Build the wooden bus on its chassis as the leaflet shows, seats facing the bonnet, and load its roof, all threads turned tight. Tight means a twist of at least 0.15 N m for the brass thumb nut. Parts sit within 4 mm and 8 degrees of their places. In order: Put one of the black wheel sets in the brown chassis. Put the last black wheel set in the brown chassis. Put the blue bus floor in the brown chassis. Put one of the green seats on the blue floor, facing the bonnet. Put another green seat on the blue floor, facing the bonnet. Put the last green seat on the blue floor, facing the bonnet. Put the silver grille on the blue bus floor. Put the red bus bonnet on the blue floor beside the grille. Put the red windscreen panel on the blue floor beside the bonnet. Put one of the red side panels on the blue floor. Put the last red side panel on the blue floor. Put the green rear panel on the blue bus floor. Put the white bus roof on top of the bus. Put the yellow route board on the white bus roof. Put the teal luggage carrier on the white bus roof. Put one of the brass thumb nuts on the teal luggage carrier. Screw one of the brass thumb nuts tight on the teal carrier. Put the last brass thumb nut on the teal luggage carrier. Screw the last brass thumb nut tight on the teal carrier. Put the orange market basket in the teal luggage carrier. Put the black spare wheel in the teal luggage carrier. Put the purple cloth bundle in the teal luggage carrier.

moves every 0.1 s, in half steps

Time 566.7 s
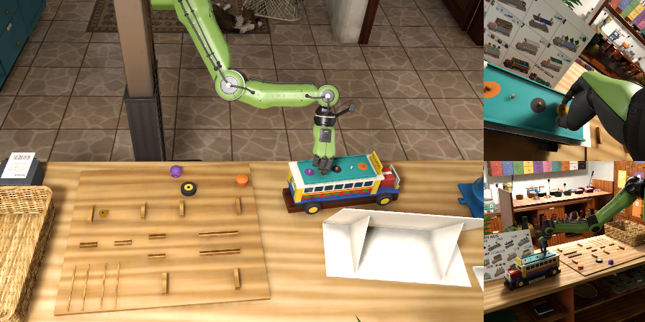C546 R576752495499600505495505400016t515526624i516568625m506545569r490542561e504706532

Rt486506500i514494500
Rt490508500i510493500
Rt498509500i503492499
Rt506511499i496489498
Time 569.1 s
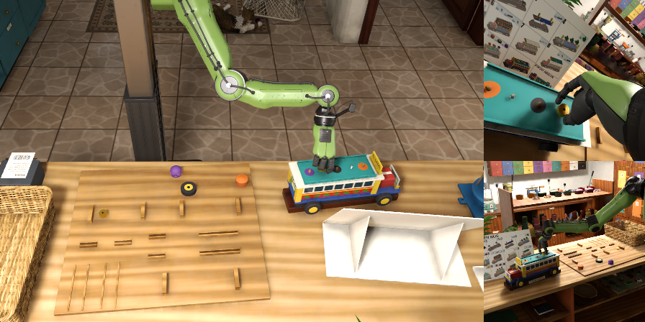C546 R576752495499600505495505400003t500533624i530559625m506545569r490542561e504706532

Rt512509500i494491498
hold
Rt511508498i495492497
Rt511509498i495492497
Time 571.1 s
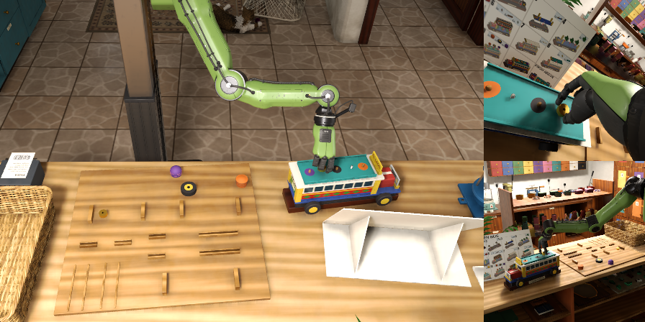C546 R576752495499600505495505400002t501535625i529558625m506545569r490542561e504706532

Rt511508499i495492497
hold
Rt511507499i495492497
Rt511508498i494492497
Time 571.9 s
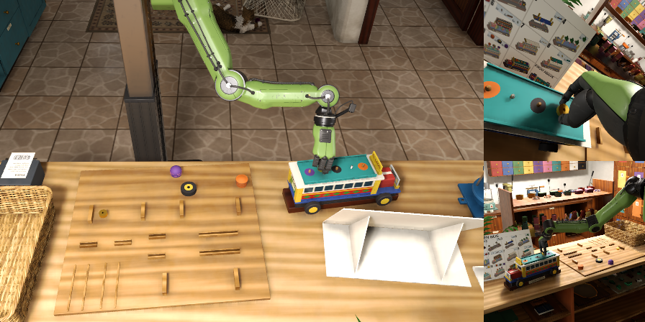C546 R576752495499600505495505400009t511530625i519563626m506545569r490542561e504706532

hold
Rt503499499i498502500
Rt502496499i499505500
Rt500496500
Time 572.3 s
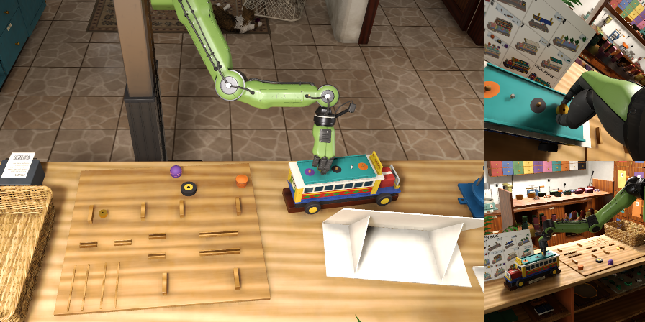C546 R576752495499600505495505400013t516528624i516566626m506545569r490542561e504706532

Rt495497500i504502500
Rt489501500i510499500
Rt486505500i514495500
Rt488507500i512494500
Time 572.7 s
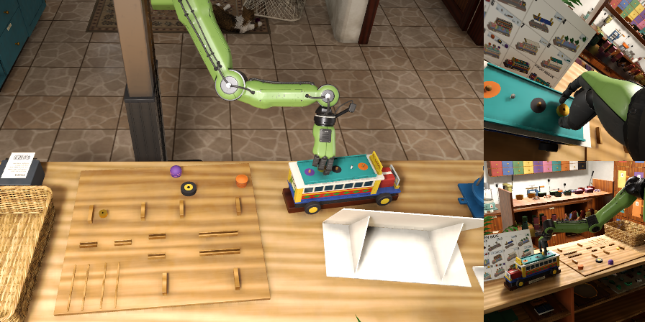C546 R576752495499600505495505400014t506527624i525567626m506545569r490542561e504706532

Rt495509500i504492499
Rt504511499i497489498
Rt509513499i493487497
Rt511508500i494491498
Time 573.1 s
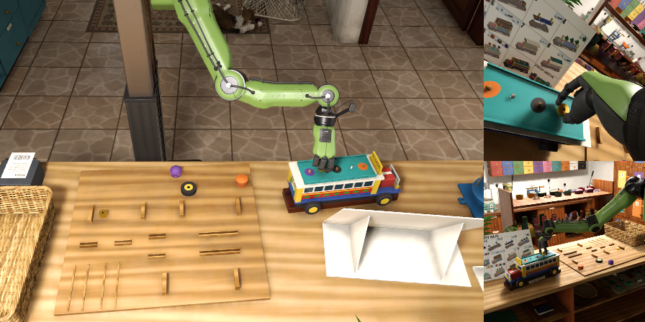C546 R576752495499600505495505400001t502535624i528558625m506545569r490542561e504706532

Rt511508499
Ri495492497
Rt511508497i495492496
Rt512509497i494491496
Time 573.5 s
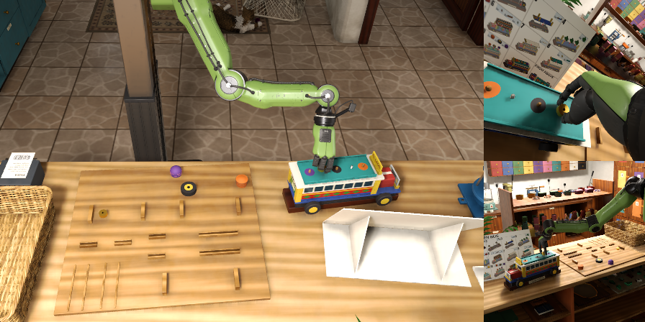C546 R576752495500600505495505400005t504533625i525560626m506545569r490542561e504706532

Rt512510497i494491496
Rt512511496i495490496
Rt511512496i496489496
Rt510513496i497488496
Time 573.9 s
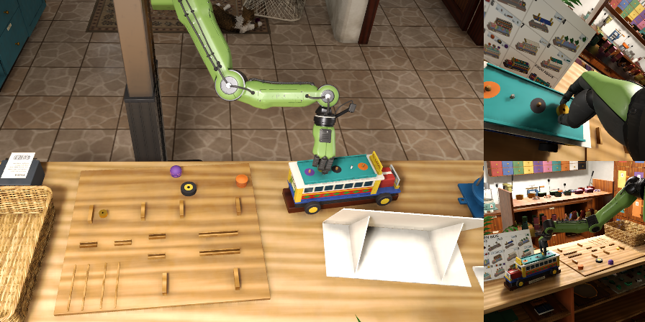C546 R576752495500600505495505400010t511530625i519563626m506545569r490542561e504706532

Rt504500500i497500500
Rt501497500i498503500
Rt499496500i499505500
Rt496497500i502503500
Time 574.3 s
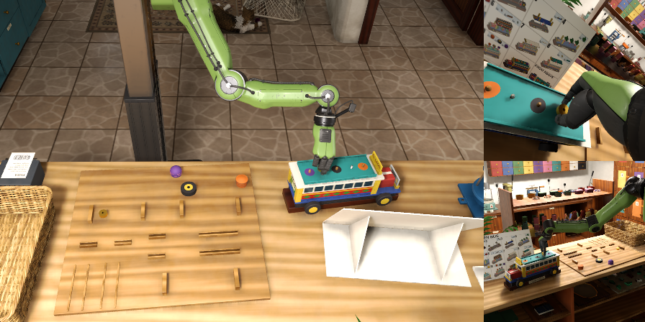C546 R576752495499600505495505400013t516527625i515566626m506545569r490542561e504706532

Rt491500500i508500500
Rt486504500i513496500
Rt486507500i513493500
Rt492508499i507493499
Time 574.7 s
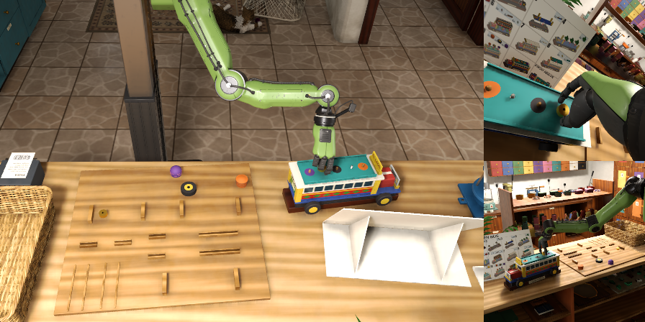C546 R576752495499600505495505400013t505527625i526566626m506545569r490542561e504706532

Rt502510499i500491498
Rt509512498i495488497
Rt510512498i493488497
Rt511508499i495492498
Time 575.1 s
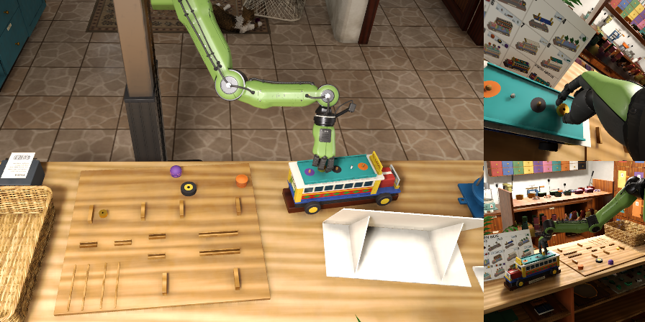C546 R576752495499600505495505400002t502535624i528558625m506545569r490542561e504706532

Rt511508499i495492497
Rt511508499i495492497
Rt511509498i494492497
Rt512510497i494492496
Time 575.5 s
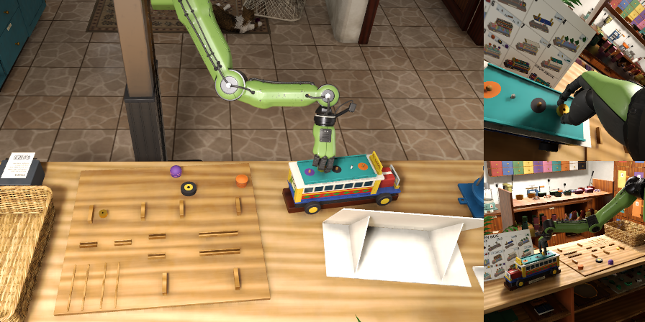C546 R576752495500600505495505400005t505532625i525559626m506545569r490542561e504706532

Rt511511496i494491496
Rt510513496i495490496
Rt508513496
Rt507514496
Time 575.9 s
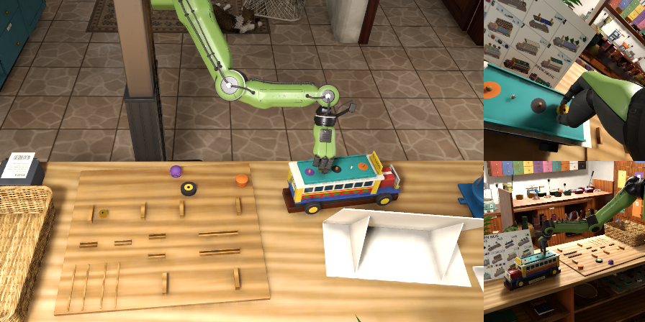C546 R577752495499600505495505400010t515529625i517563626m506545569r490542561e504706532

Rt501499499i498503500
Rt499496499i498505500
Rt497496499i500505500
Rt493498500i505502500
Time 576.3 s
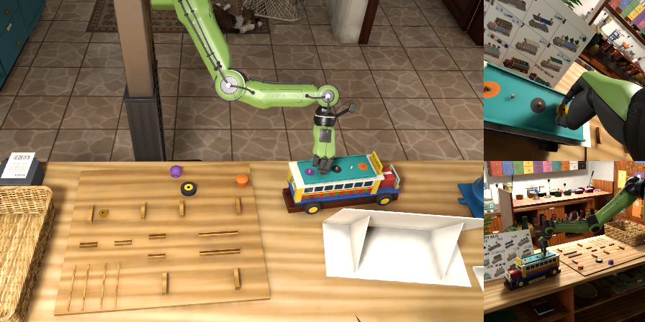C546 R576752495499600505495505400015t515526624i515568626m506545569r490542561e504706532

Rt488502500i511498500
Rt486506500i514494500
Rt489508500i510493500
Rt497509500i503492499
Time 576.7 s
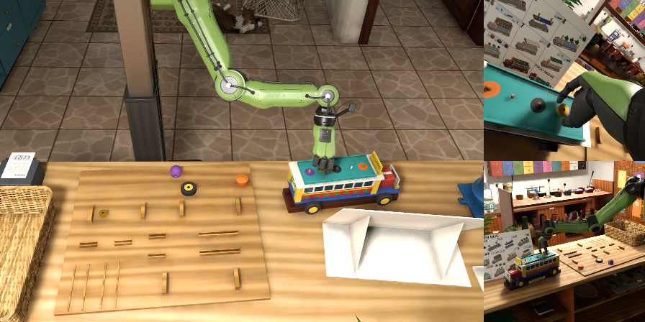C546 R576752495499600505495505400009t501530624i530563626m506545569r490542561e504706532

Rt506512499i496489497
Rt510513498i493487496
Rt512508499i495492498
hold
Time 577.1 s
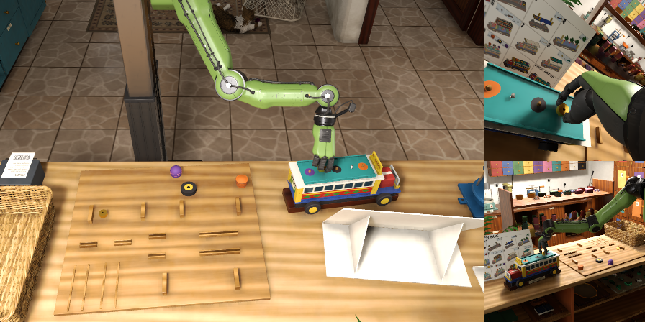C546 R576752495499600505495505400001t502535624i527558625m506545569r490542561e504706532

Ri495492497
Rt511509498i495492497
Rt511509497i494492496
Rt512510496i494491496
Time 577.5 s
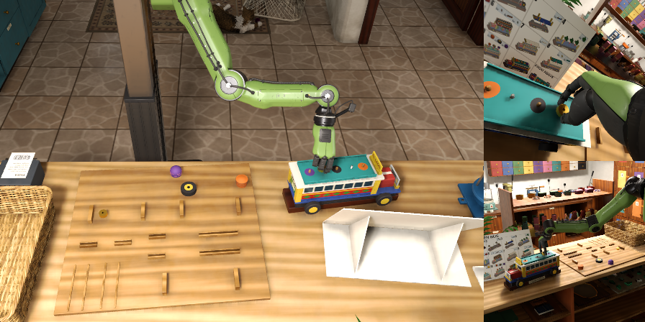C546 R576752495500600505495505400006t506532625i524561626m506545569r490542561e504706532

Rt512511496i495490496
Ri496489496
Rt508513496
Rt503500500i497502500
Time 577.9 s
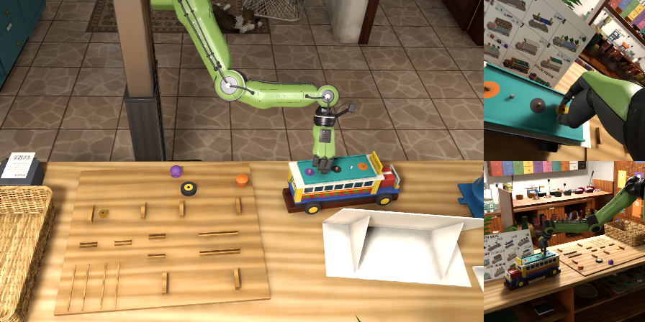C546 R576752495499600505495505400010t513529625i517563625m506545569r490542561e504706532

Rt502497500i498505500
Rt501496500i499505500
Rt497497500i503503500
Rt490500500i509500500
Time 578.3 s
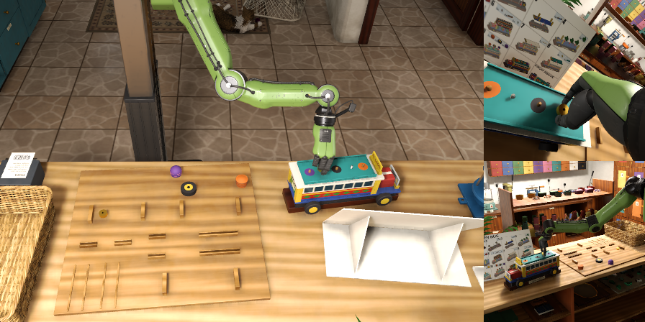C546 R576752495499600505495505400016t515526625i516568626m506545569r490542561e504706532

Rt485504500i513496500
Rt487507500i513493500
Rt494508500i506492500
Rt503511499i498490498
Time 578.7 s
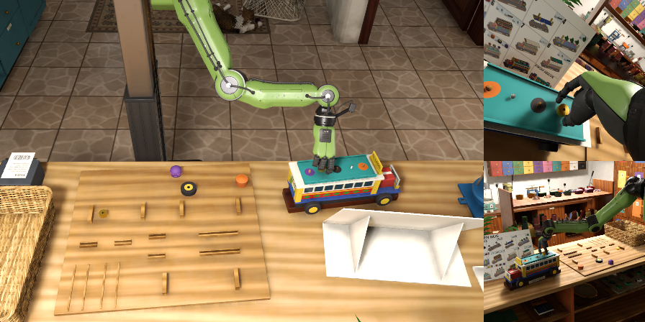C546 R576752495499600505495505400009t500530625i530563626m506545569r490542561e504706532

Rt509513498i493487497
Rt512509499
hold
Ri495492497
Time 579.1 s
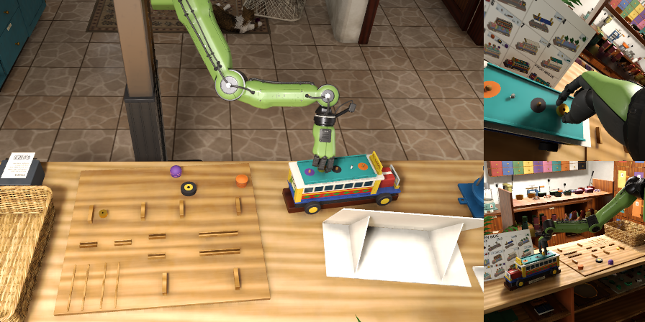C546 R576752495499600505495505400002t503535625i528558626m506545569r490542561e504706532

Rt511508498
Rt512509497i494492496
Rt512510497i494491496
Rt512511496i494491496
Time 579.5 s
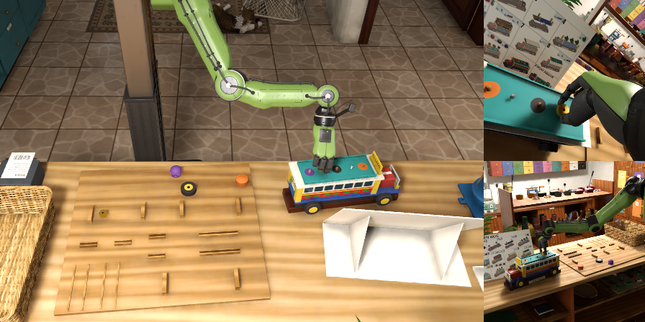C546 R576752495500600505495505400007t507531625i523561626m506545569r490542561e504706532

Rt511512496i494490496
Rt510513496
Rt504500500i496501500
Rt502498500i499503500
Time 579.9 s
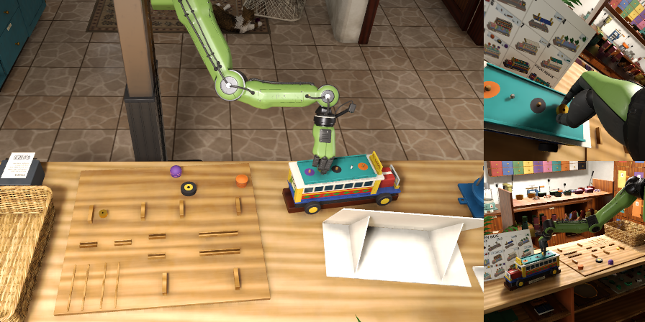C546 R576752495499600505495505400011t515529625i515564626m506545569r490542561e504706532

Rt501496499i500504500
Rt499497499i502503499
Rt493498500i507501500
Rt487503500i512497500
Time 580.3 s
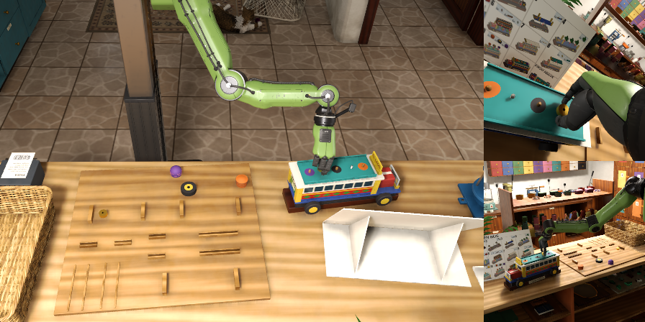C546 R576752495499600505495505400016t515526624i516568625m506545569r490542561e504706532

Rt485506500i513494500
Rt491508500i509493500
Rt499509500i501491499
Rt507512499i495488498
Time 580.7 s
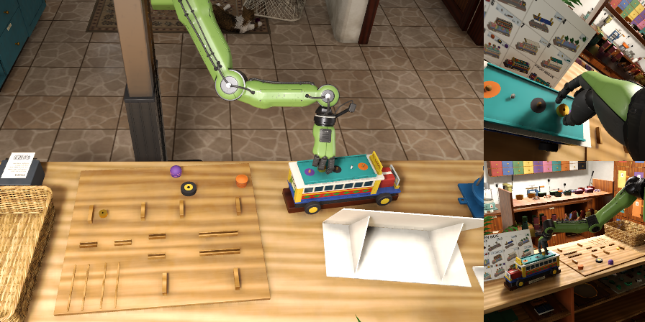C546 R576752495499600505495505400005t500533624i530561626m506545569r490542561e504706532

Rt510513498i493487496
Rt511508499i495492497
Rt511508499i495492497
Ri495492497
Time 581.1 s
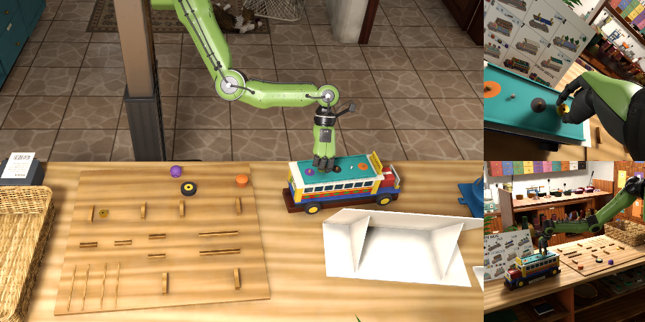C546 R576752495499600505495505400002t503534624i527558625m506545569r490542561e504706532

Rt511509498i494492497
Rt512510497i494491496
Rt513510496i494490496
Rt512512496i495489496
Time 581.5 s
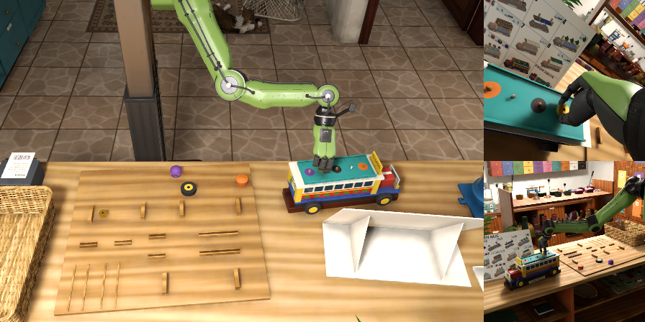C546 R576752495500600505495505400008t508531625i523562626m506545569r490542561e504706532

Rt510513496i496489496
Ri497488496
Rt501499499i497502500
Rt499496499i498505500
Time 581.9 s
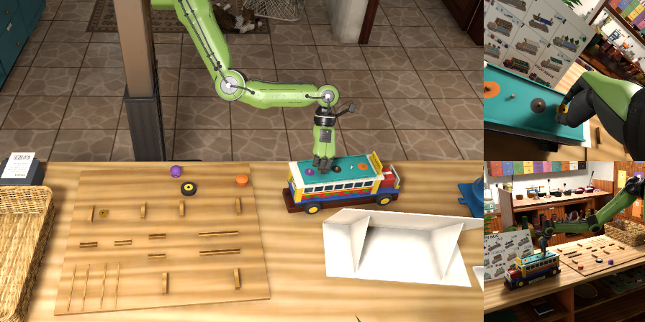C546 R576752495499600505495505400011t517529625i515564626m506545569r490542561e504706532

Ri500505500
Rt494498500i504503500
Rt489501500i510499500
Rt486505500i514494500
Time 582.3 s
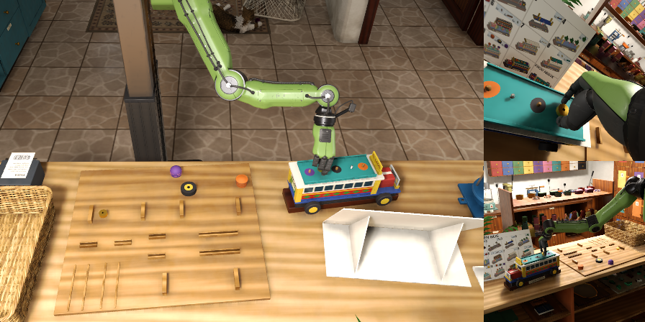C546 R576752495499600505495505400016t510526624i520569626m506545569r490542561e504706532

Rt488507500i512493500
Rt496509500i505492499
Rt504511500i497489498
Rt509513499i493487497
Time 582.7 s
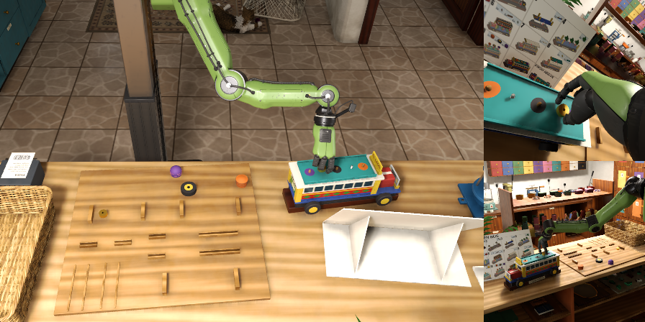C546 R576752495499600505495505400005t500533624i530560625m506545569r490542561e504706532

Rt511509499i494491497
Rt511508499
Rt511508498i495493497
Rt511509498i495493497
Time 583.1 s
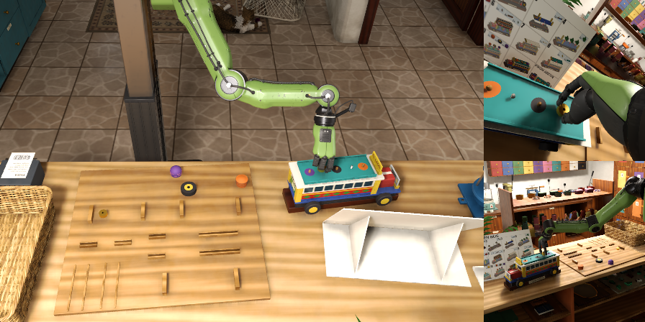C546 R576752495499600505495505400004t504533625i526558625m506545569r490542561e504706532

Rt511510497i494492497
Rt511511496i494491496
Rt511512496i494490496
Rt511513496
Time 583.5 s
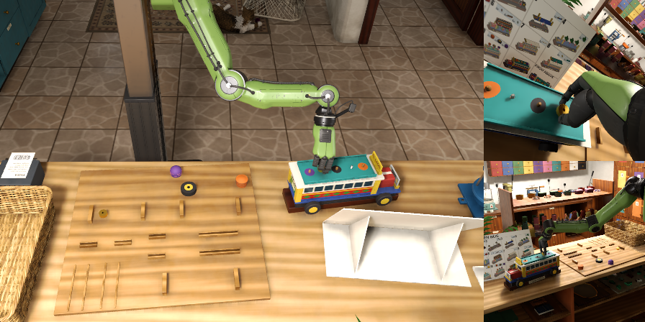C546 R576752495499600505495505400009t509530625i521562626m506545569r490542561e504706532

Ri498489496
Rt502500499i497501500
Rt500497499i498504500
Rt500496499i499505500
